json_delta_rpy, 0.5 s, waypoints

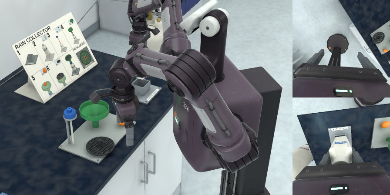R 45 -778 209, 0 1 -100, 73 69 0, 59. L 302 -61 379, 0 0 -100, 0 -100 0, 110. Base. Camera 572 1089 1319, -23 -79 -57, -96 29 -1

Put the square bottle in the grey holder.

{"right": {"position": {"x": -4.2, "y": -8.4, "z": -5.9}, "rotation": {"roll": -0.5, "pitch": -0.4, "yaw": 1.0}, "grip": 0.45}, "left": {"position": {"x": -0.1, "y": 1.0, "z": 0.1}, "rotation": {"roll": -0.1, "pitch": 0.0, "yaw": 0.0}}, "base": {"forward": 0.0, "left": 0.1, "turn_left": 0.0}}
